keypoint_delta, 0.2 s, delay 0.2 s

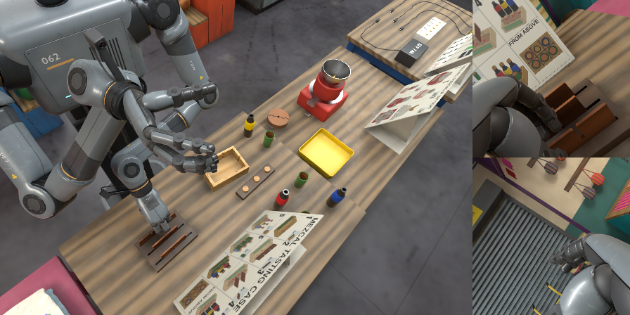R -15 328 258, 99 -14 3, 3 -1 -100, 96, tips 17 -13 122, 29 106 123, 6 107 125, -18 107 121. L -179 910 285, 3 100 -7, -68 7 73, 20, tips 16 -28 124, 25 -65 125, 6 -65 124, -13 -40 66. Camera 979, 7 86 51, 100 -8 0

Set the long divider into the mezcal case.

R500500499500500500500500500 L500507500503500496497501503t500500500i500500500r500500500
